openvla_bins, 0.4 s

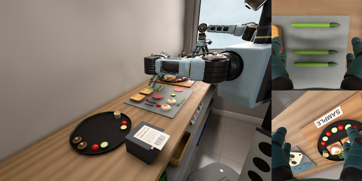R 550 -290 1069, 9 92 39, -93 21 -29, 112, tips 19 -66 131, 19 66 131, -19 66 131, -19 -66 131. L 168 -64 1042, -19 80 57, 61 -35 71, 112, tips 19 73 127, 19 -73 127, -19 -73 127, -19 73 127. Base. Camera 418, -8 -92 -39

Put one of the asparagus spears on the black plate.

128 128 128 128 128 128 255 128 128 128 128 128 128 128 128 128 128 128 128 130 144 135 129 129 126 255 128 128 128 128 128 128 128 128 128 128 128 128 128 128 128
